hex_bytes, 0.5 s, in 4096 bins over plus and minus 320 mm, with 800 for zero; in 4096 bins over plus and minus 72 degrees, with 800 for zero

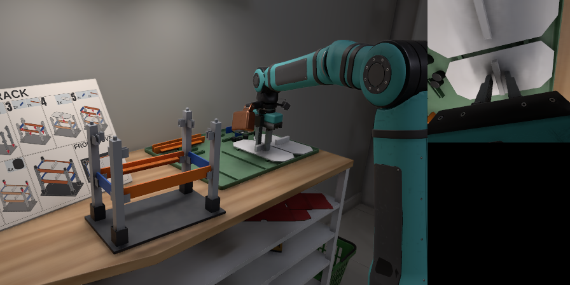R 185 416 1194, 0 100 0, 69 0 -72, 28. Camera 446, 1 33 95, 100 -4 0

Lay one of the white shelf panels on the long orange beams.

7F98017AB7FA7FF803FFF
